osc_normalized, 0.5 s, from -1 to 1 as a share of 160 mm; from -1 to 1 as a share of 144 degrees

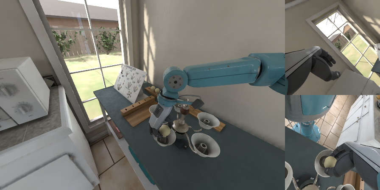R 423 -168 195, 8 -42 -90, -17 89 -43, 35, tips 15 21 124, 21 72 125, 4 71 125. L 534 473 699, 57 0 -82, -82 0 -57, 30, tips 16 -24 124, 21 -69 125, 4 -69 125. Base. Head -13 32. Camera 195 -20 530, 82 -19 -53, -22 -97 0

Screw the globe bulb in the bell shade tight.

[0.013, 0.000, 0.000, 0.000, 0.000, -0.416, 0.58, 0.000, 0.000, 0.000, 0.000, 0.000, 0.000, 0.000, 0.000, 0.000, 0.000, 0.000, 0.000, 0.000, 0.000, 0.000, 0.38, 0.000, 0.000, 0.000, 0.000, 0.000, 0.000, 0.000, 0.000, 0.000, 0.000, 0.000, 0.000, 0.000, 0.000]
